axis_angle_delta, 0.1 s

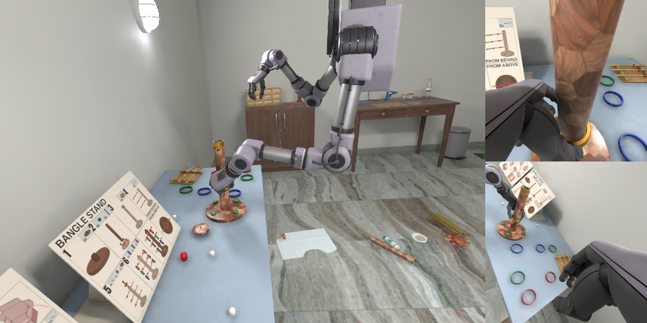R 480 -300 1173, 0 0 -100, 71 71 0, 24, tips 15 27 124, 22 66 125, 5 66 125, -11 40 66, -27 37 59. L 517 213 881, 12 -54 -83, -93 -36 10, 34, tips 15 -13 124, 23 -79 126, 5 -45 63, -12 -42 56, -28 -40 51. Base. Camera 111 1138 1380, 30 -88 -36, -95 -29 -7

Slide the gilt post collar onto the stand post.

right gripper: 2.4; thumb: 0.0 0.0 0.0; index: 0.0 0.0 0.0; middle: 0.0 0.0 0.0; ring: 0.0 0.0 0.0; little: 0.0 0.0 0.0
left position: 0.0 0.0 -4.4; rotation: 0.59 -0.46 0.66 0.3; gripper: 1.9; thumb: 0.1 -1.2 -0.1; index: -0.1 1.2 -0.1; middle: 0.0 0.0 0.0; ring: 0.0 0.0 0.0; little: 0.0 0.0 0.0
base: 0.0 0.0 0.0
